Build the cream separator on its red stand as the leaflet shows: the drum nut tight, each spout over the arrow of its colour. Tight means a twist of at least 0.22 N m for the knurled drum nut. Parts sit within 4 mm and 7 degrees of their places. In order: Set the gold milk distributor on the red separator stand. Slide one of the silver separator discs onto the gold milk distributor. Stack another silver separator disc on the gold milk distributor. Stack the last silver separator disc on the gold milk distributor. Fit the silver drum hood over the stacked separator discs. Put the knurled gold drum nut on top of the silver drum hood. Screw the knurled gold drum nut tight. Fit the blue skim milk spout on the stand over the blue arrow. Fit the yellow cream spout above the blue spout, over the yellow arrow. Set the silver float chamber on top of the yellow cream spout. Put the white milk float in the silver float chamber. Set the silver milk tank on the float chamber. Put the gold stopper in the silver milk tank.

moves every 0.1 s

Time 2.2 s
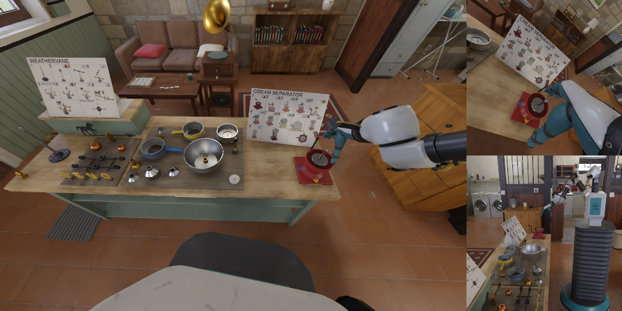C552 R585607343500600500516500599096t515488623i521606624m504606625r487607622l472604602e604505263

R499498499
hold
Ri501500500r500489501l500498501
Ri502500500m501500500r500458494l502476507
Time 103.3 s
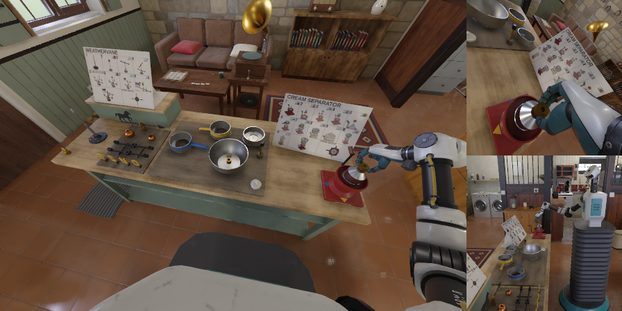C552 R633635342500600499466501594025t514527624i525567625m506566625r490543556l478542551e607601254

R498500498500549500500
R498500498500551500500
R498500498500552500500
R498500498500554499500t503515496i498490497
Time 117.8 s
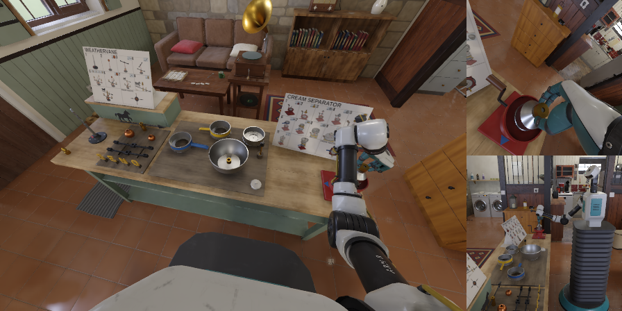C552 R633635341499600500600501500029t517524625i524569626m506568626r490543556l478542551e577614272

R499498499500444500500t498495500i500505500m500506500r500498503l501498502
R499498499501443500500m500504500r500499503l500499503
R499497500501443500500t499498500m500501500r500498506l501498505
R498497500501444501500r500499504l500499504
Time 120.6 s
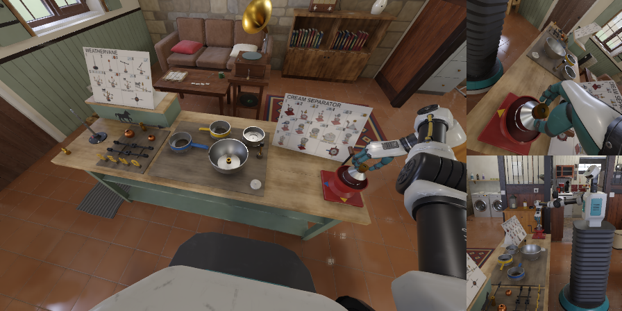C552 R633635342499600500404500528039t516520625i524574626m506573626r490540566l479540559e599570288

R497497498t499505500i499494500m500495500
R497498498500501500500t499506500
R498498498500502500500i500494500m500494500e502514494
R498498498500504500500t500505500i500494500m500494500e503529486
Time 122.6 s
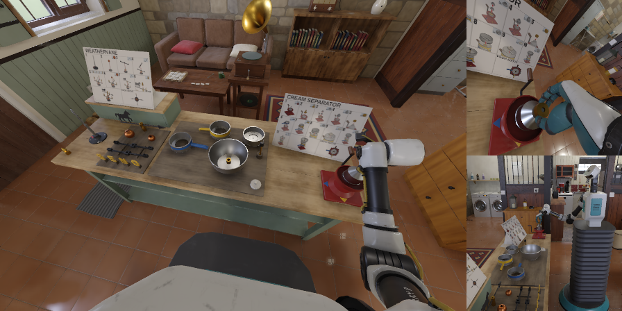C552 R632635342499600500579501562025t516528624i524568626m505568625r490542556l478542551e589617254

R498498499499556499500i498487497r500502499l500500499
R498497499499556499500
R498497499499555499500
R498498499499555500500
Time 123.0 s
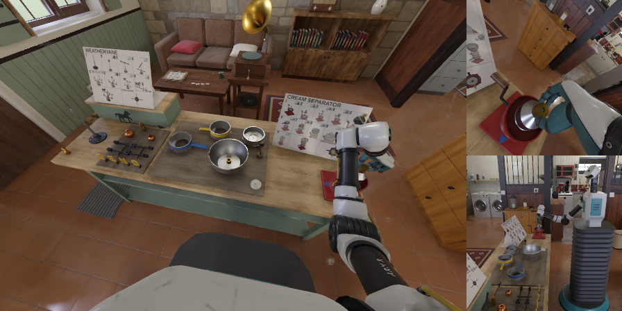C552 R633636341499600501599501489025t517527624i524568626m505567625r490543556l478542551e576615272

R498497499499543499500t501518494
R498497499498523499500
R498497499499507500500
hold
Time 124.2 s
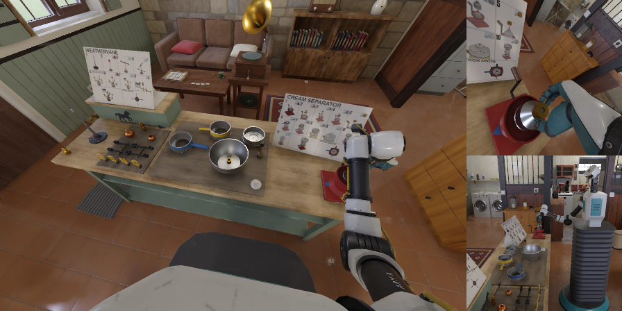C552 R633636342500600499588500547038t516520624i524574626m506573625r490542558l478541553e582617263

R499498499500444501500r500498506l501498506
R499498500501444501500l500499503
R499497500501445501500r500500504l500500503
R499498499501447501500r500500502l500500502
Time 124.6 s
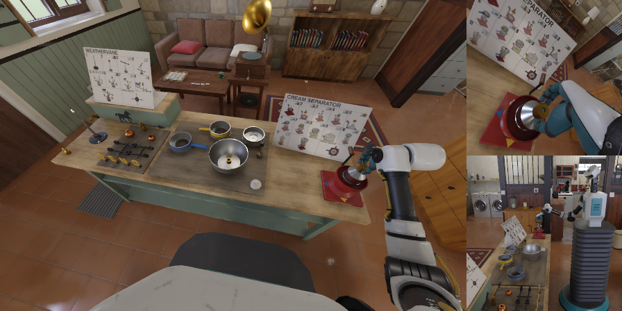C551 R633636342500600499529501596039t515520624i524574626m506573625r490541563l478540557e598612248

R499497499501449501500r500500502
R500497500501451501500r500500502l501500501
R500497500501452501500l501500501
R500498500500453501500
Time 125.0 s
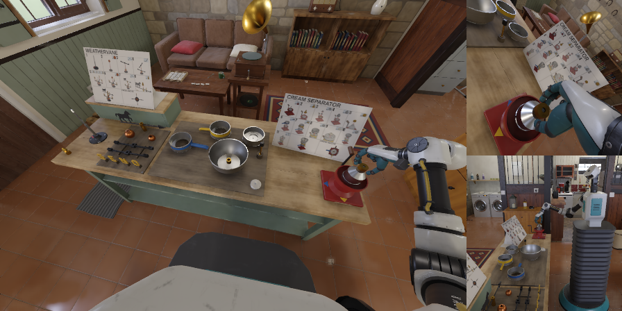C551 R633636342500600499461501592039t515520624i524574626m506573625r490541566l479539559e606603251

R500498500500454501500
R499498500500456501500
R498497500501466501500
R497497499500479500500
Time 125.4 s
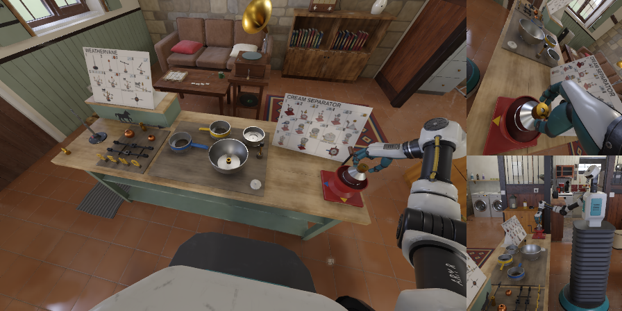C552 R633636342499600500419499559039t515520624i524574626m506573625r490541566l479539559e604593269

R498498498500486499500
R499498498500488499500
R499498498500488500500
R499498499500488500500
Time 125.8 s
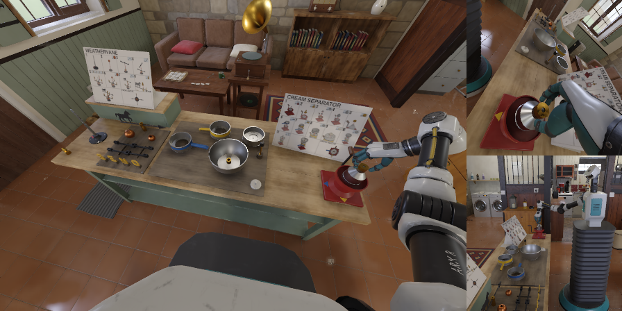C552 R633636342499600500410499544039t515520624i524574626m506573625r490541566l479539559e602588277

R498498499500488500500
R498497499500489499500
R497497498500490499500e495457525
R496497497500493499500e497462520
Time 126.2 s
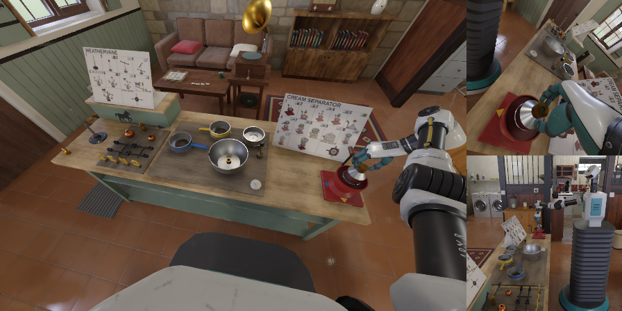C552 R633636342499600500405499530039t515520624i524574626m506573625r490541566l479539559e599575286

Re499479510
R497498496499500500500
hold
hold
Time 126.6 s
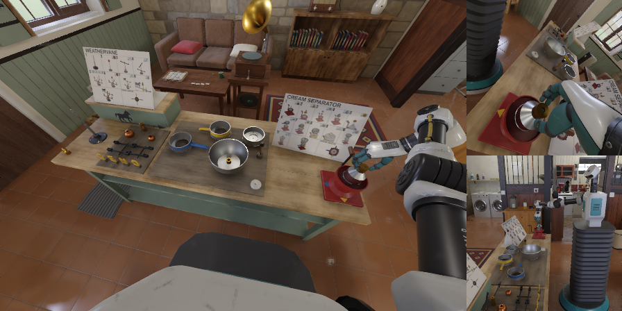C552 R633636342500600500404500529039t515520624i524574626m506573625r490541566l479539559e599570288

Rt500505500i499494500m500495500e501510495
R497498497500501500500e502520491
R497499497500502500500t500504500i500493500m500495500
R498498497500503500500t500504500i500498500m500495500
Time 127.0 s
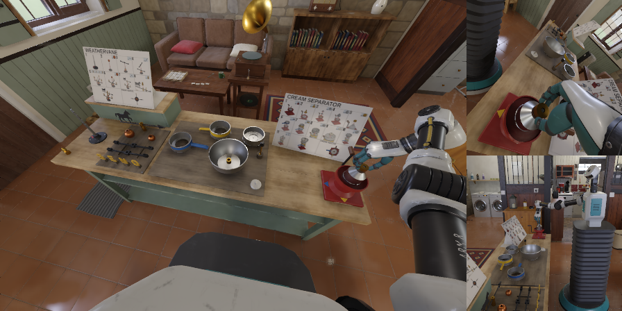C552 R633635342500600499405500531029t515524624i524568626m506569626r490541566l479539559e599576286

R498498497500509500500m500500499
R498498497500515499500t500506499i499494499m500497499
R498499497500522499500t501513496i499490497m500493497r500500497l500500498
R498498498501528500500t503519494i499487496m500489496
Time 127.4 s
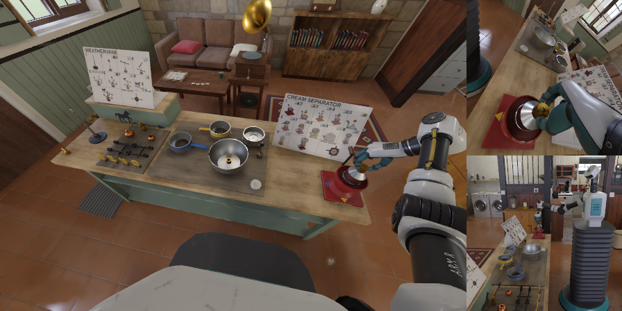C552 R633636341500600499415501552026t513526624i524567626m506567625r490541564l479539558e602589275

R498498498501531500500r500500497l501500497
R498498498500535500500t504519495r500500497
R498497498500541500500t505519495m499490497l501501498
R498497498501546500500t506519495r500500497l500500498
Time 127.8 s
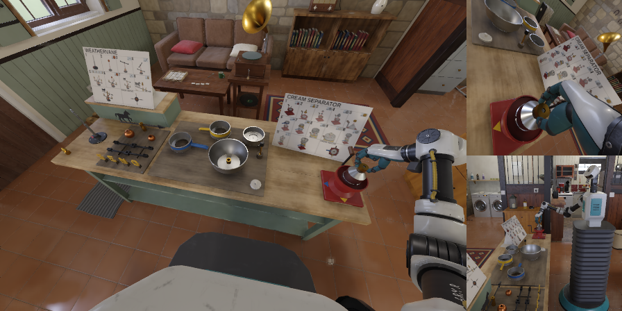C552 R632636341500600499452501588025t512527624i525566625m506567625r490541561l479540555e606600257

R498497498501548500500
R498498498500548500500t507518495i497488497r500501497l500500498
R498498499500549500500
R498498499500551500500
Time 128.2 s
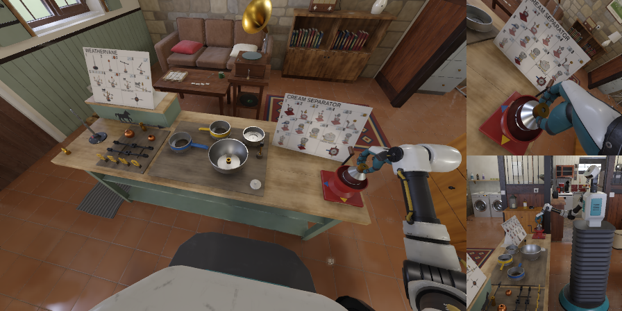C552 R632636341499600499518501598025t514528624i524568626m506567625r490541558l479540553e603607246

R498498499500553499500i498486496r500501498l500501498
R498498499500555499500
R498498499500556499500
R498498499499555499500
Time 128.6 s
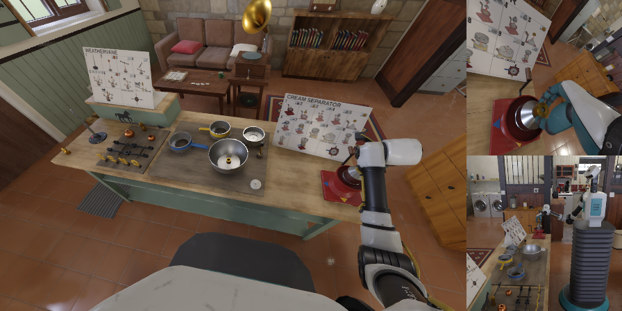C552 R633636341499600500581500559025t516527624i524568626m506566625r490542556l478541551e588617254

R498498499499556499500
R498498499499555499500
R498497499499555500500
R498497499499555500500
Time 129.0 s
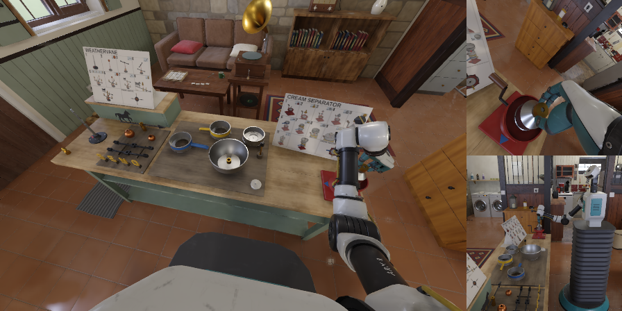C552 R633636341499600501599501485025t517527624i524568626m506565625r490542556l478541551e576614273

R498497499499540499500
R498497499499519499500
Rt501518494i498487496m500493497r499501499l500501500
Rt500513496i498489497m500496498
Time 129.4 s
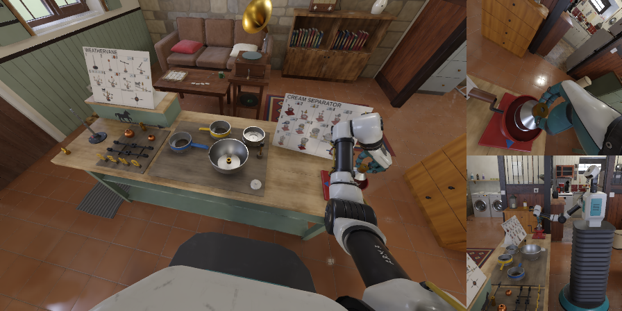C552 R633636341500600500592500460025t517527624i524567626m506565625r490543556l478541551e574608281

Rt500514496m500495498
R499497499499498500500t500510498i499492498m500497499
R499497500499491500500t500503500i500498500m500499500
R500498501500481500500t500499500i500502500m500501500
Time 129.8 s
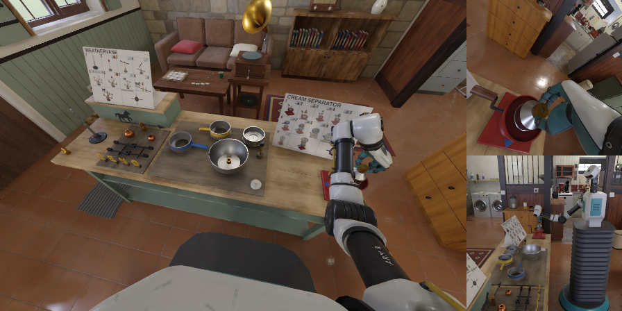C552 R633636341500600499595500467027t517525624i524568626m506566625r490543556l478542551e574609281

R500498501501465500500t500497500i500504500m500504500
R500498500501452500500t500495500i500506500m500506500r500499501l500499501
R499498499500445500500t499495500i500505500m501506500r500500503
R499498499500443500500t499498500i500502500m501504500r500499504l501498505
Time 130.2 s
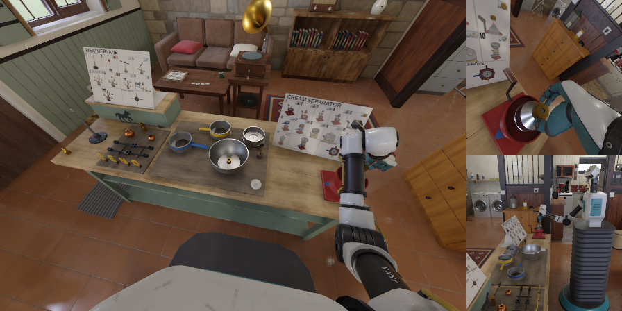C552 R633636342500600499594500533038t516520624i524574626m506573625r490542558l478541552e579617267

R499498499500443500500i500500499r500498507l501499504
R499498499501444501500t499500500r500500504
R498498499501444501500r500501503l500500502
R498498499501445501500r500500502
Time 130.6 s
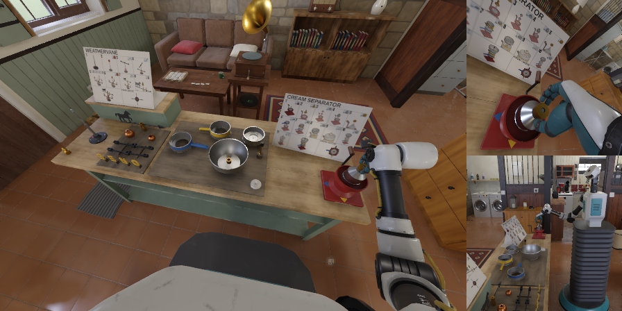C552 R633636342501600499543501590039t515520624i524574625m507574625r490542563l478540556e595614250

R499498499501448501500r500500502l500500502
R500497500501450501500
R500497500500451501500r500499501l501500502
R499497500500452501500r500499501
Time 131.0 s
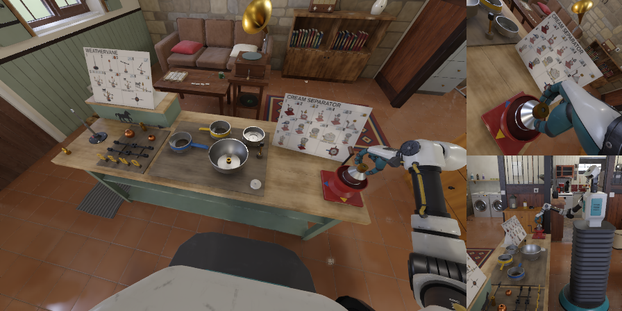C551 R633636342501600499473502596039t515520624i524574625m507574625r490541565l478540559e606604249

R499498500500454501500
R499498500501455501500l500499501
R499498500501458501500
R498497499500468501500
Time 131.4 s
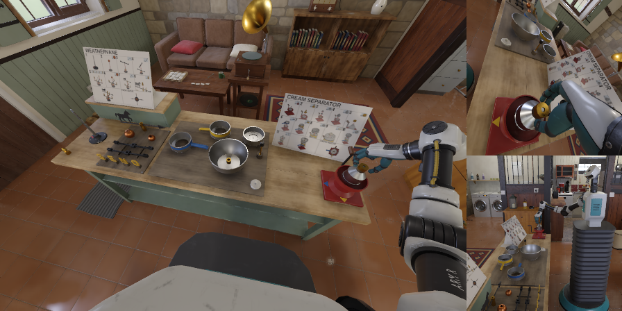C552 R633636342500600500423500564039t515520624i524574625m507574625r490541566l478539560e604595266

R498497499500479500500
R499497498500485499500
R499498498500486499500
R498498499500486500500
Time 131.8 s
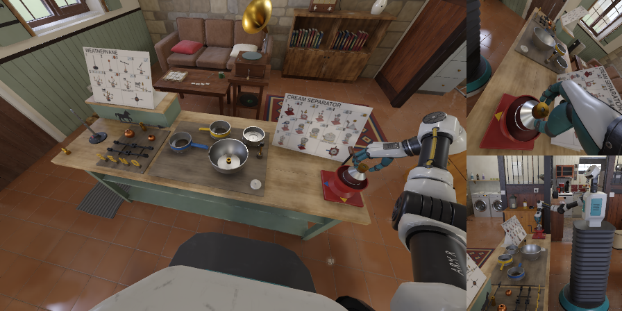C552 R633636342500600500410500545039t515520624i524574625m507574625r490541566l478539560e602588276

R498498499500487500500
R498497499500488499500
R497497498499491499500e494454524
R496497497e497462518
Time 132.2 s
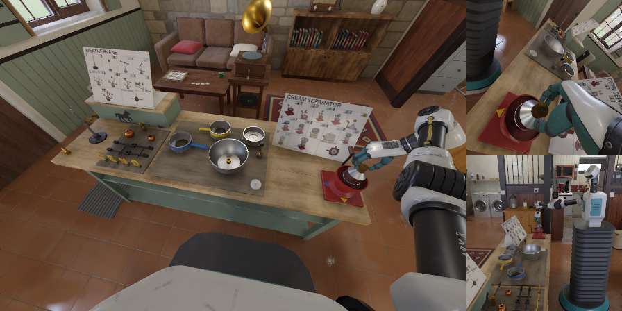C552 R633636342500600500405500531039t515520624i524574625m507574625r490541566l478539560e599574286

R496497496500498500500
R497498496
hold
hold
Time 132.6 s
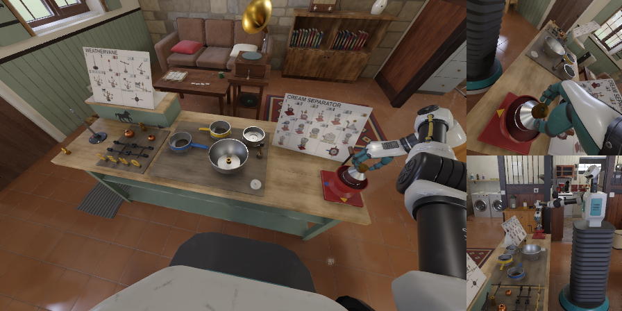C552 R633636342500600500405500530039t515520624i524574625m507574625r490541566l478539560e599570288

hold
R497498498500501500500t500505500i500496500m500495500e501514494
Re502527488
R497499496500502500500t500505500i500496500m500495500e503526487
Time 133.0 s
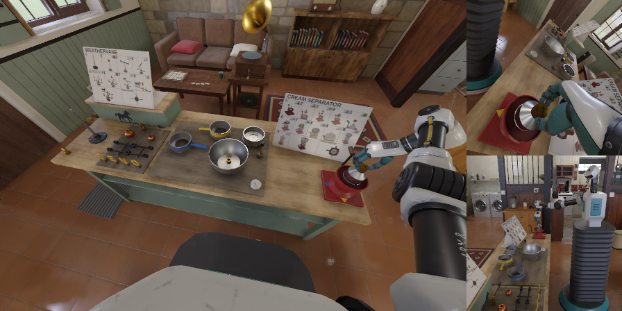C552 R633635342500600500405500531031t515524624i524570625m507569625r490541566l478539560e599574286

R497499496500504500500t500504500i500496500m500495500e503520488
R498497497500510500500t500499500i500496500m500495500
R497498498500516499500t500501500i499500500m500499500
R498498497500524499500t501509498i499498499m500497498r500500499l501500499
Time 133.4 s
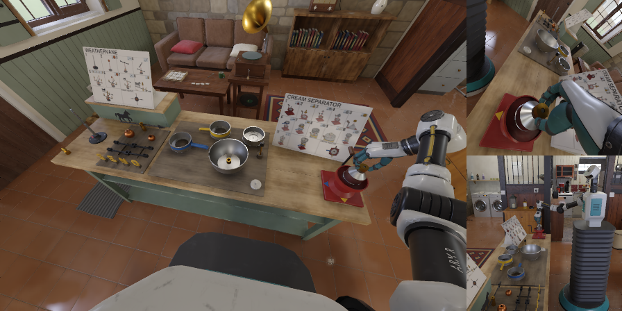C552 R633636342501600499411501546029t514524625i524568625m507567626r490541566l478539560e601586278

R498498497500530500500t502518495i499494498m499494497r500500497l501500497
R498498498501533501500t503521494i499492498m499491497
R498498498501537500500i499492498r500500497l501500497
R497498499500543500500t505519495i499491498m500490497r500500497l501501497
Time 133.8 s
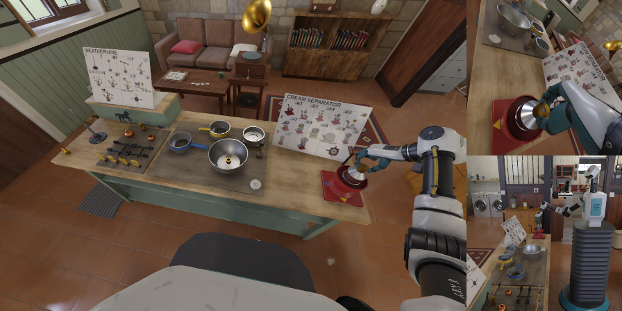C552 R632636341501600499443501582025t513527624i523567625m506567625r490540562l479539556e605598260

R497498499500546500500m500490496
R498498499501548500500r500500497l500500498
R498498499501548500500l500500498
R498498499501549500500r500501497l500500498
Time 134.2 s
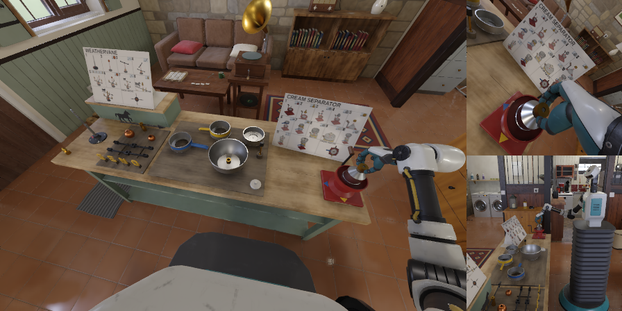C552 R632636341500600499507501600025t513528624i524568625m506568625r490540559l479540553e604606246

R498498500500551500500
R498498500500554499500m500489496l500501499
R498498500499555499500
R498498500499555499500r500501499l500501499
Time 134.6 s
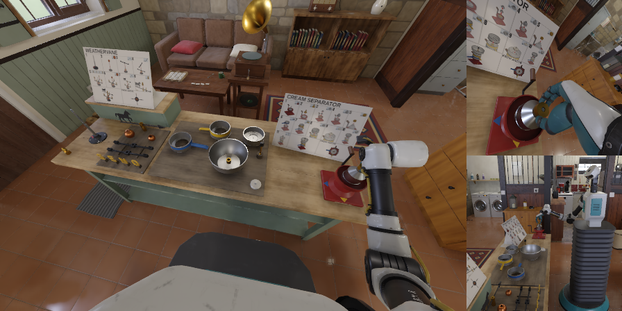C552 R632636342499600500573501569025t515528624i524568625m506567625r490541557l478540552e591616252

R499498500499555499500
R499498499499556499500
R499497500499555499500i498490497r499501499l500501499
R499497500499555499500
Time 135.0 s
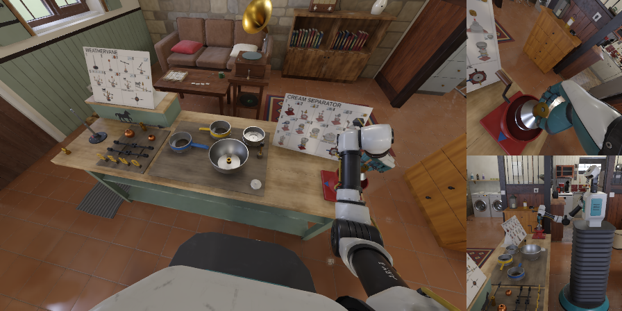C552 R633636341499600500600501498025t516527624i523568625m506566625r490542556l478541551e577616270

R499497500499551499500
R499497499499534499500
R499497499499514499500
hold
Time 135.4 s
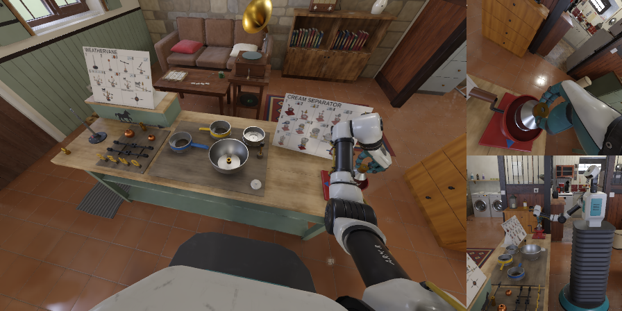C552 R633636341500600500592500460025t516527624i523568625m506566625r490543556l478542551e574608281

hold
hold
Rm500492497
R499497499500497500500t501510498i500495499m500496499
R499497499500490500500t500499500i500499500m500499500
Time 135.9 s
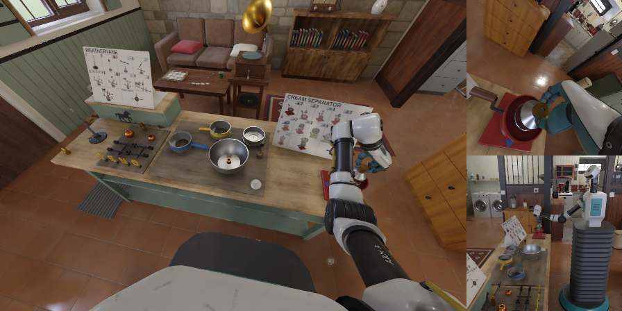C552 R633636341500600500593500463026t517527625i523568625m506566625r490543556l478542551e574608281

R500498500500477500500t500498500i500502500m500502500
R500498500500460500500t500496500i500504500m500504500
R499498499500449500500t499495500i500506500m500506500r500499502l500499501
R499498498500445500500m500506499r501497503l501498505
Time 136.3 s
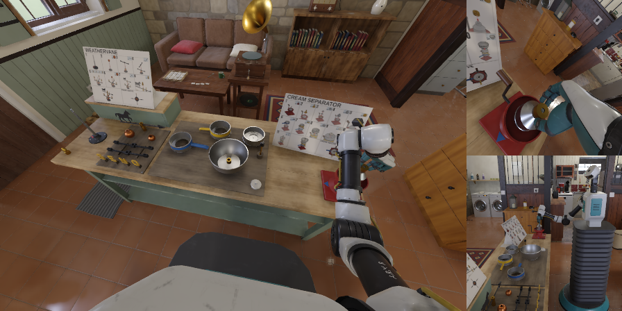C552 R633636342500600499598500519036t516521625i523573625m506572625r490542557l478541551e577615270

R499498499501444500500i500501500m500503500r500498506l501499504
R498498500501444501500r500499504l501498504
R498498500500444501500l500499504
R498498499500445501500t499500500r500500502l500499504
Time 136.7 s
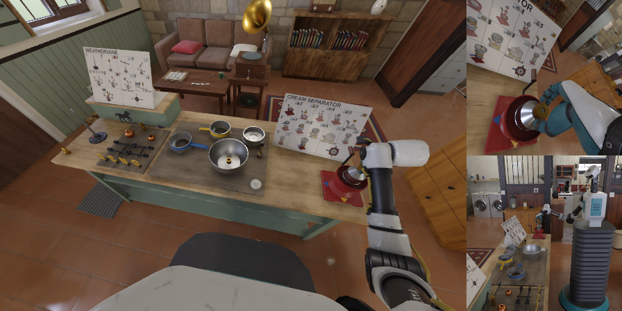C552 R633636342501600498555501584039t516520625i523573625m506574625r490540562l478539557e591616253

R498498499501446501500r500500502l500500502
R499498499501449501500r500500502l501500502
R499498499501451501500r500500502
R499498500501452502500r500500502
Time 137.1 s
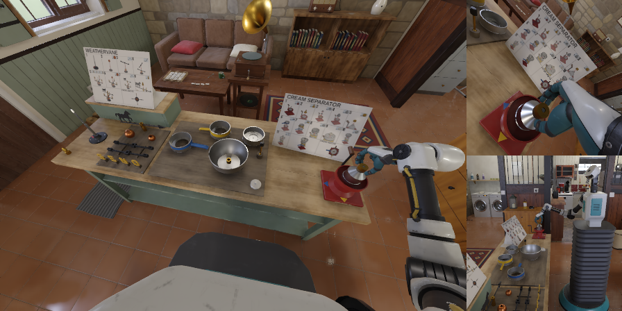C551 R633636342501600499486501599039t515520625i523573625m506574625r490540565l479539560e605606247

R500498500500452502500r500500502
R500498500500453501500
R499498500500454501500
R498498500500460501500
